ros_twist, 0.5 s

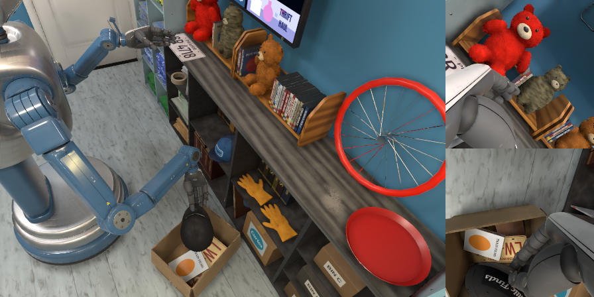R 538 -462 398, -29 -81 -52, 34 42 -84, 0, tips 21 54 176, 29 72 178, 6 73 177, -18 72 172, -39 73 155. L 683 174 934, 56 -83 -4, -83 -56 0, 136, tips 21 15 175, 30 -148 177, 6 -149 178, -18 -150 173, -40 -147 146. Camera 201 -1148 1676, 39 56 -74, 87 -50 8

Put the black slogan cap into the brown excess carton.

right_twist: {linear: {x: -0.031, y: -0.136, z: -0.022}, angular: {x: 0.10, y: -0.03, z: -0.60}}
right_gripper: {position: 0.000}
right_thumb: {thumb_x: 0.000, thumb_y: 0.000, thumb_z: 0.000}
right_index: {index_x: 0.000, index_y: 0.000, index_z: 0.000}
right_middle: {middle_x: 0.000, middle_y: 0.000, middle_z: 0.000}
right_ring: {ring_x: 0.000, ring_y: 0.000, ring_z: 0.000}
right_little: {little_x: 0.000, little_y: 0.000, little_z: 0.000}
left_twist: {linear: {x: 0.000, y: -0.001, z: 0.000}, angular: {x: 0.00, y: 0.00, z: 0.00}}
left_gripper: {position: 0.136}
left_thumb: {thumb_x: 0.000, thumb_y: 0.000, thumb_z: 0.000}
left_index: {index_x: 0.000, index_y: 0.000, index_z: 0.000}
left_middle: {middle_x: 0.000, middle_y: 0.000, middle_z: 0.000}
left_ring: {ring_x: 0.000, ring_y: 0.000, ring_z: 0.000}
left_little: {little_x: 0.000, little_y: 0.000, little_z: 0.000}
